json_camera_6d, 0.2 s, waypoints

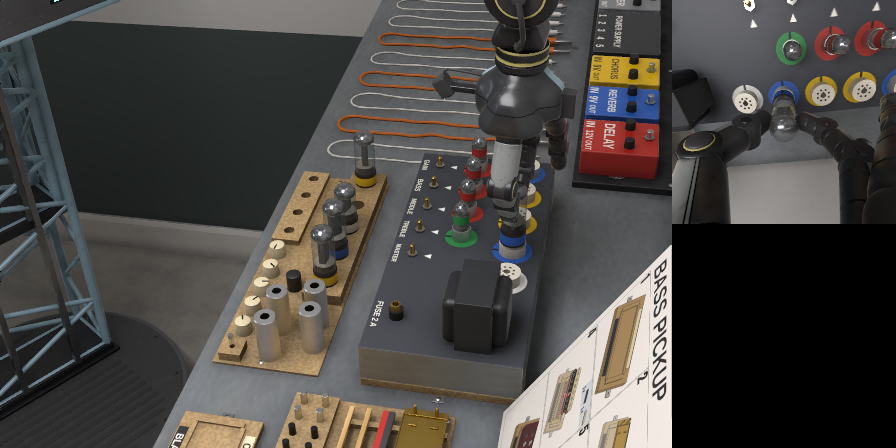R 219 -38 1254, 6 80 59, 41 -56 72, 24, tips 0 -25 175, 30 107 171, 0 22 178, -30 97 175. Camera 867, -7 -80 -59
{"arm": {"position": [0.219, -0.038, 1.254], "rotation": [-0.911, -0.197, 0.361, 0.407, -0.561, 0.721], "gripper": 0.024, "thumb": [0.000, -0.025, 0.175], "index": [0.030, 0.107, 0.171], "middle": [0.000, 0.022, 0.178], "ring": [-0.030, 0.097, 0.175]}}

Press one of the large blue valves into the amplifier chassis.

{"arm": {"position": [0.220, -0.025, 1.264], "rotation": [-0.911, -0.198, 0.361, 0.407, -0.561, 0.721], "gripper": 0.007, "thumb": [0.000, 0.002, 0.164], "index": [0.030, 0.105, 0.172], "middle": [0.000, -0.017, 0.157], "ring": [-0.030, 0.096, 0.176]}}
